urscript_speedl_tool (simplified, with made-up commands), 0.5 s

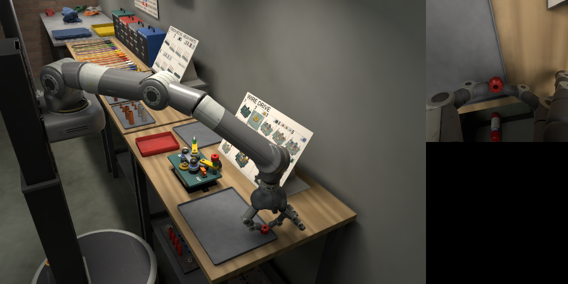R 183 835 824, 2 100 1, 98 -2 20, 23, tips 0 -26 158, 30 117 164, 0 20 160, -30 117 164. Base. Camera 863, 0 52 85, 100 -1 0

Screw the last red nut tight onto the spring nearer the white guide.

speedl(in_tool([0.018, -0.005, -0.046, 0.00, 0.00, -0.11]), a=5)
rq_move(242)
set_thumb([0.000, 0.008, -0.003])
set_index([0.000, -0.021, 0.015])
set_middle([0.000, -0.009, -0.004])
set_ring([0.000, -0.014, 0.011])
set_base([0.000, 0.000, 0.000])
